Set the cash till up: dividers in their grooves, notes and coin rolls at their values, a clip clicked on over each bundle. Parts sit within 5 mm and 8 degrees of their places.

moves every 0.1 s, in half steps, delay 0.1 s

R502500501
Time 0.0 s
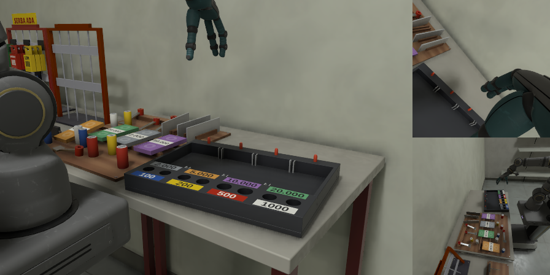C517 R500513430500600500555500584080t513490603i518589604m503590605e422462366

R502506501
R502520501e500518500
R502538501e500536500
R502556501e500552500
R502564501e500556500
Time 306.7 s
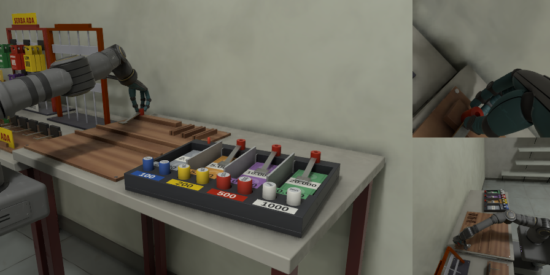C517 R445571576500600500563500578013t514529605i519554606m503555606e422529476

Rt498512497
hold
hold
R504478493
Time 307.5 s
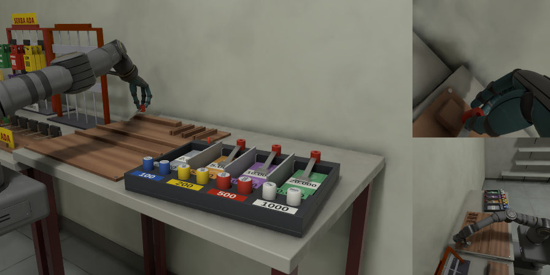C517 R447566572500600500563500578013t512530606i518554606m503556606e427525470

R569476378e567484381
R570486373e556488376
R571490372e545492378
R571492372e534496381
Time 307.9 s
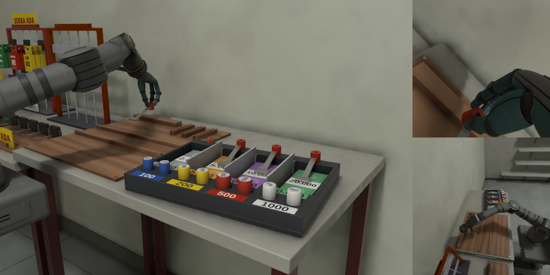C517 R459562552500600500563500578013t512530606i518554606m503556606e438523450

R571492372e523498386
R571494372e514500389
R571494372497498501500e506506393
R570492373e500510399
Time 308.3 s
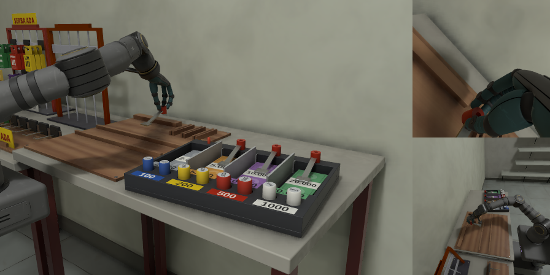C517 R471561531500600500563500578013t512530606i518554606m503556606e441523430

R570492373e495514403
R571492375499500502500e490516410
R571494375e486516416
R571494375e483518424
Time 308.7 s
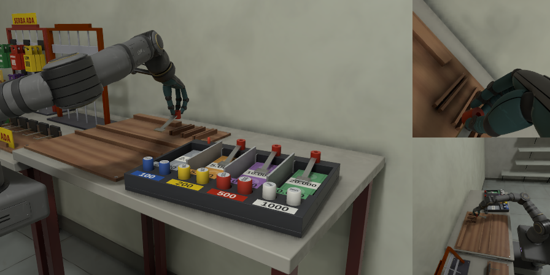C517 R483560510500600500562500578013t512530606i518554606m503556606e440525414

R570494373e482516433
R570496373497500501500e482520440
R568502379e484522451
R555512402
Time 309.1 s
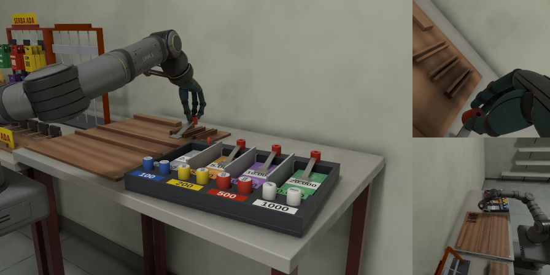C517 R495559489499600499562501578013t512530606i518554606m503556606e437529404

R540520428
R521518461
R509512482
hold
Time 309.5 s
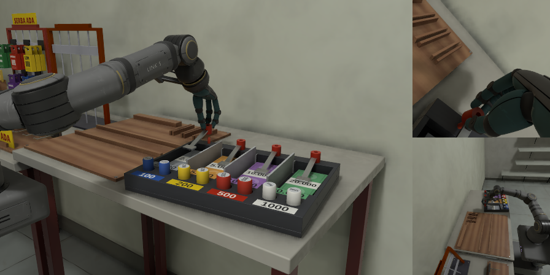C517 R502562478499600499562501578013t512530606i518554606m503556606e436531400

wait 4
R501498503
R499500504
hold
hold
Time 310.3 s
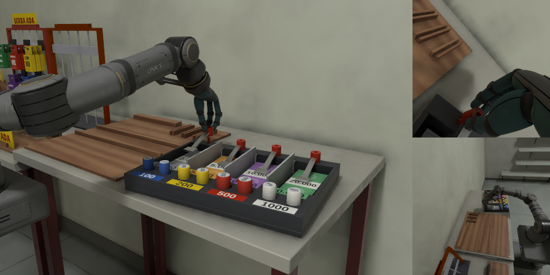C517 R502562478499600499562501578013t512530606i518554606m503556606e436531400

hold
R500500500500498500500
R499504502497496501500
R499508502494492501500
R501512503
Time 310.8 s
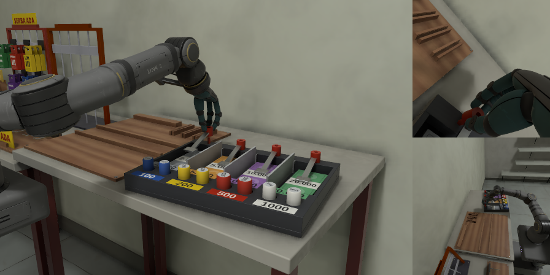C517 R502562478499600498561502579013t512530606i518554606m503556606e436531400

R502512501494496501500
R500514500
R500514500
R500514500
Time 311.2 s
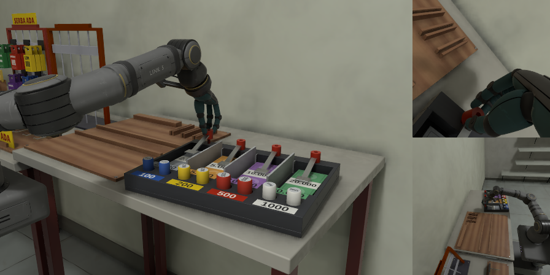C517 R502564478499600495559505581013t512530606i518554606m503556606e437531401

R500512500
hold
R499504502
hold
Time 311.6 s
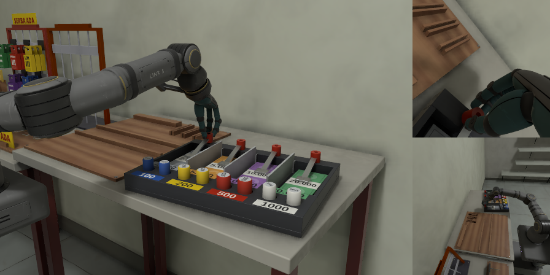C517 R502566478499600495559505581013t512530606i518554606m503556606e436532401

hold
hold
R502500501
R502502501502502501500
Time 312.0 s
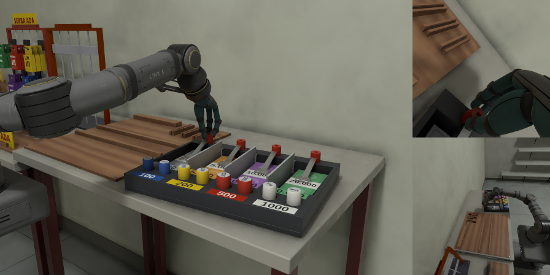C517 R501567478499600495559505581013t512530606i518554606m503556606e437532401

R502506501
R500510500
R500512500500500500500
R500516500
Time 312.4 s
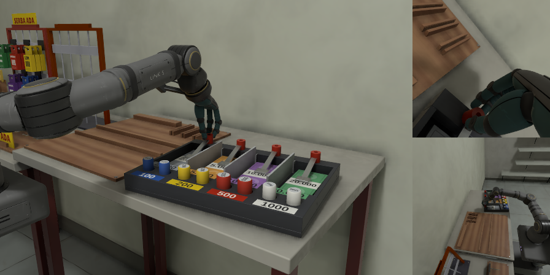C517 R502567478498600496560504580013t512530606i518554606m503556606e436532401

R500518500
R500520500
R502522501
R502524501t501510498m500495499e501516498
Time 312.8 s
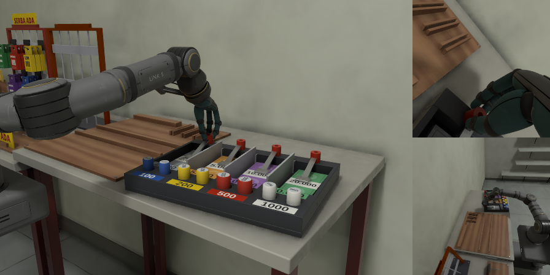C517 R501568478499600496560504580012t511530606i518553606m503556606e436533400

R503528499
R503530499
R503532499t501509497
hold
